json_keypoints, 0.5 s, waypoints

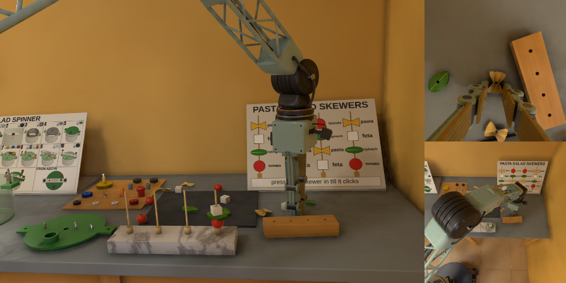R 947 203 27, 0 0 -100, -82 -57 0, 30. Base. Camera 405 -496 404, 40 89 -21, 90 -42 -6
{"arm": {"points": [946.7, 203.1, 146.7, 967.0, 217.3, 26.7, 926.4, 188.9, 26.7]}, "base": [0.0, 0.0, 0.000]}

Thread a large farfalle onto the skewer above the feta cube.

{"arm": {"points": [895.5, 201.5, 198.4, 904.0, 207.0, 78.4, 887.1, 195.5, 78.4]}, "base": [-0.1, 0.1, 0.000]}
